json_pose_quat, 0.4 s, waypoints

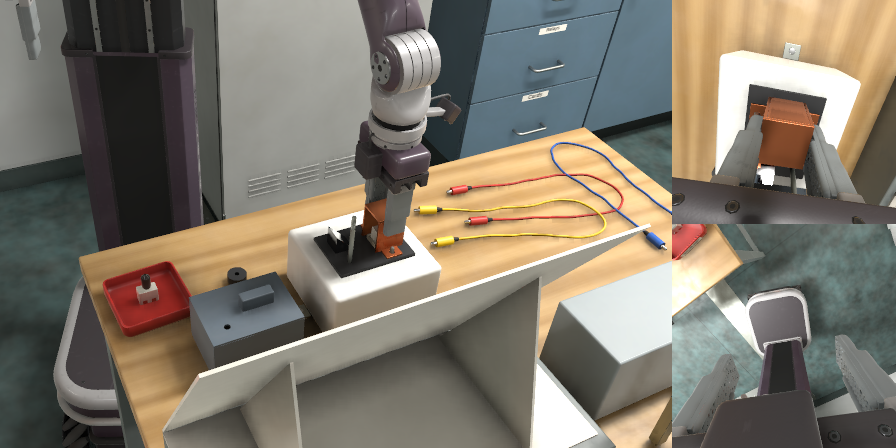R 349 -86 291, -1 0 -100, 0 -100 0, 94. L 503 421 141, 0 0 -100, 92 38 0, 40. Camera 1278 253 777, -76 10 -64, 8 99 7
{"right": {"position": [0.349, -0.086, 0.291], "rotation": [0.000, 1.000, 0.000, -0.005], "gripper": 0.094}, "left": {"position": [0.503, 0.421, 0.141], "rotation": [0.001, -0.555, -0.832, -0.002], "gripper": 0.040}}

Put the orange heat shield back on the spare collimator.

{"left": {"position": [0.503, 0.420, 0.138], "rotation": [0.001, -0.555, -0.832, -0.001], "gripper": 0.051}}
